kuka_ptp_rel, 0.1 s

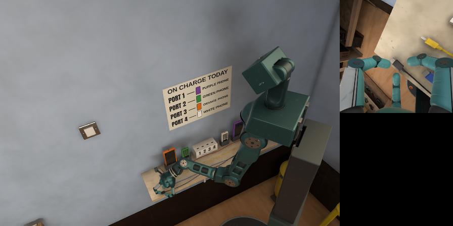R joints -10 7 86 56 -55 113, 502 197 7, 23 36 -91, -47 -78 -42, 38, tips 0 -23 136, 30 17 137, -21 12 137. Torso joints 766. Base. Camera -116 713 1285, 51 -57 -65, -81 -58 -12

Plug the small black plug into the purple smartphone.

PTP_REL {A1 0.08, A2 -0.08, A3 0.46, A4 -0.18, A5 -0.28, A6 0.33}
SET_index({index_x -5.9, index_y -2.9, index_z -1.8})
SET_middle({middle_x 2.4, middle_y -1.2, middle_z -0.1})
